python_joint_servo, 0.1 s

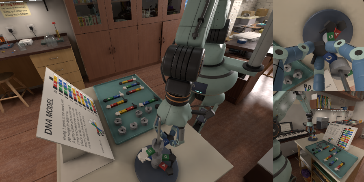R joints -16 32 91 -3 44 12, 517 158 140, 6 3 -100, 99 11 6, 18, tips 0 -15 146, 16 11 147, -13 9 146. Torso joints 215. Base. Camera 754 290 520, -51 -62 -60, -75 66 -5
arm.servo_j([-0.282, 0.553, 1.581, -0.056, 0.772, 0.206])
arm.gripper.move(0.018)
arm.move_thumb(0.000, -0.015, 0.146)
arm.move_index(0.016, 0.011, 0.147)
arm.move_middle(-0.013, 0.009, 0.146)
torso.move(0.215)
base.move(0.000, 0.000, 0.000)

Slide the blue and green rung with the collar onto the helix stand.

arm.servo_j([-0.280, 0.600, 1.591, -0.059, 0.714, 0.217])
arm.gripper.move(0.003)
arm.move_thumb(-0.001, -0.003, 0.140)
arm.move_index(-0.004, -0.002, 0.135)
arm.move_middle(0.002, 0.005, 0.139)
